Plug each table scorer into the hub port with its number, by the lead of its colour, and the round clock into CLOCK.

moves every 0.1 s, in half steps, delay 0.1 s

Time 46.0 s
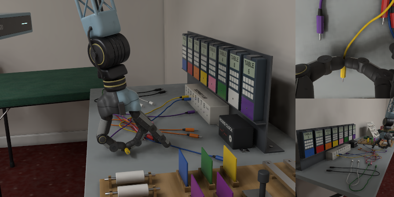C516 R479601474512599504597488523000t500488659i530597675m500508661r470609670e436422486

R500506500t500499498i500520489m500499495r500511492
Rt500490501i500523486m500511499
Rt500489501m500514499
Rt500489500i500513490m500515501r500505496
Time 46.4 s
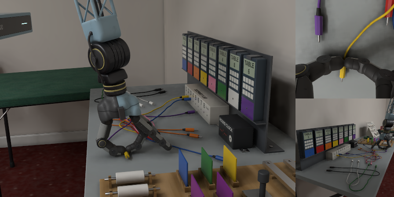C516 R479603474512599504597488522000t500486658i530612667m500509659r470615666e436424486

Rt500492500m500506501r500505496
Rt500494500r500505496
Rr500505496
Rm500499500r500505495
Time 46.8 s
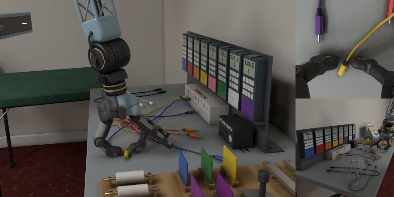C516 R479603474511599503597488523023t500476657i530625657m500522660r470619662e436424486

Rt500499501
Rt500500501r500504496
Rt500501501r500503497
R500498500m500498500r500505496
R500482500m500499500
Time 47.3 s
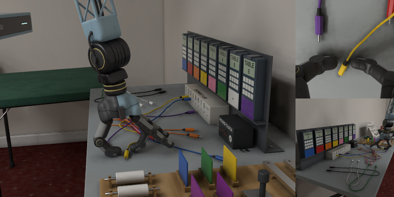C516 R479603474511599503597488523023t500475658i530624657m500521660r470620661e436424486

R500462500t500504498i500499501m500494497r500503497
R500440500t500509496i500496504m500487494r500499501e483450523
R501432504500498500500t500501500i500501499m500500501r500503497e479444530
R510438522500486500500t500500501m500501502e485450534
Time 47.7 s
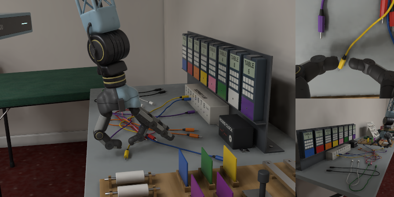C516 R479596474512599503597488523014t500478657i530623658m500515658r470620661e434418488

R517454545500470502500t500499502m500506504
R532476578500450502500i500501499m500503501r500505496
R543496607497434503500
R548504621497424503500
